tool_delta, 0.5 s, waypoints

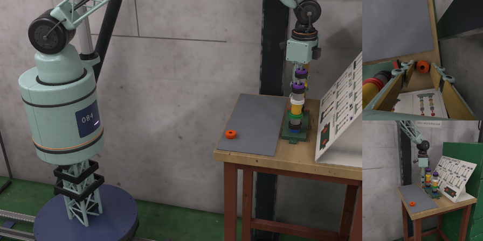R 408 764 1487, 0 100 0, 58 0 81, 49. Base. Camera 1653, -3 49 87, 100 5 0

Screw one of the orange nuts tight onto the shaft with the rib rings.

R500500498500500500480 B500500500
